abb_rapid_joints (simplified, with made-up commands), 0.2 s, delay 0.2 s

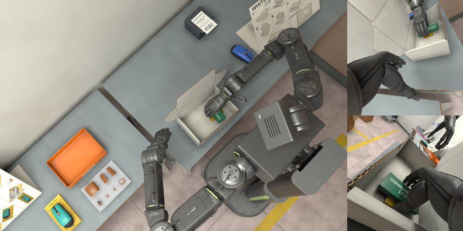R joints 61 44 -97 125 55 -38 2, 329 -7 26, 1 10 -100, 11 99 10, 57, tips 13 3 105, 18 72 106, 4 72 106, -10 73 102, -23 74 92. L joints 82 92 -96 130 99 -45 -30, 367 272 132, 0 0 -100, -50 86 0, 78, tips 13 6 105, 18 -85 105, 3 -85 105, -10 -85 103, -23 -84 88. Torso joints 714. Base. Camera 86 374 1540, 24 -14 -96, -70 -71 -7
T_ROB_R: MoveAbsJ [61.3,44.4,-97.3,125.3,55.3,-37.8,2.4], v10, fine, tool0;
T_ROB_R: g_MoveTo 56.6;
T_ROB_R: Set_thumb [12.8,2.9,104.6];
T_ROB_R: Set_index [17.7,72.3,105.8];
T_ROB_R: Set_middle [3.6,71.9,105.7];
T_ROB_R: Set_ring [-10.4,72.5,102.4];
T_ROB_R: Set_little [-23.4,74.1,92.0];
T_ROB_L: MoveAbsJ [82.4,92.1,-96.3,130.1,98.8,-45.4,-29.5], v10, fine, tool0;
T_ROB_L: g_MoveTo 78.1;
T_ROB_L: Set_thumb [12.7,6.0,104.6];
T_ROB_L: Set_index [17.6,-84.6,105.4];
T_ROB_L: Set_middle [3.3,-84.8,105.0];
T_ROB_L: Set_ring [-10.5,-85.2,102.6];
T_ROB_L: Set_little [-22.9,-84.1,87.9];
Set_torso [714.0];
Set_base [0.0,0.0,0.0];

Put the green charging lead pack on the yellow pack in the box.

T_ROB_R: MoveAbsJ [66.8,45.9,-94.0,131.1,60.9,-42.6,4.8], v200, fine, tool0;
T_ROB_R: g_MoveTo 62.0;
T_ROB_R: Set_thumb [12.8,2.3,104.5];
T_ROB_R: Set_index [17.7,75.3,105.8];
T_ROB_R: Set_middle [3.6,75.9,105.7];
T_ROB_R: Set_ring [-10.4,76.5,102.3];
T_ROB_R: Set_little [-23.4,77.1,91.0];
T_ROB_L: g_MoveTo 78.5;
T_ROB_L: Set_thumb [12.7,6.2,105.0];
T_ROB_L: Set_index [17.6,-85.2,105.1];
T_ROB_L: Set_middle [3.3,-84.6,105.0];
T_ROB_L: Set_ring [-10.5,-85.3,102.5];
T_ROB_L: Set_little [-23.1,-84.5,87.5];
Set_base [-0.1,0.1,0.0];
